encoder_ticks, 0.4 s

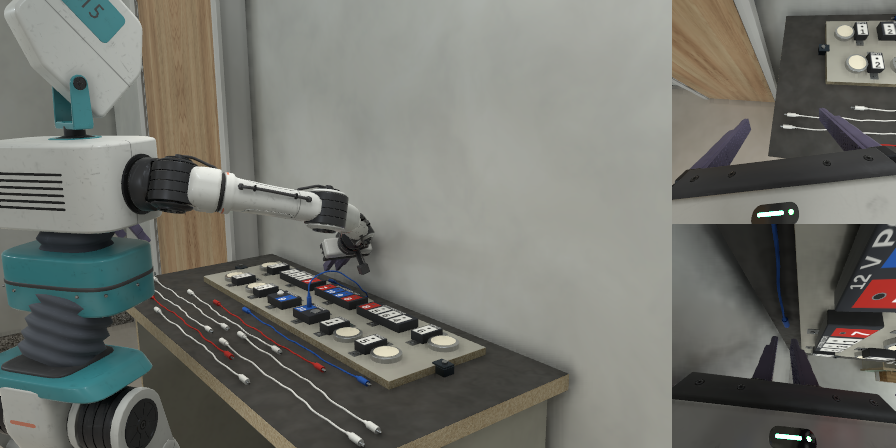R joints 68 51 -89 59 142 -32 109, 686 -313 55, 63 53 -57, -65 76 0, 23. L joints 107 66 -116 114 74 -46 33, 541 258 144, 53 -23 -82, -39 -92 0, 128. Torso joints 361. Base. Camera -961 -937 554, 92 34 -21, 34 -94 -3
2825,2634,1041,2724,3661,1688,3292,23,3270,2796,723,3348,2890,1521,2419,128,361,0,0,2048

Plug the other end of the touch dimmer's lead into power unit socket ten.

2818,2631,1045,2720,3663,1689,3282,23,3270,2795,723,3348,2890,1521,2419,128,360,0,0,2048
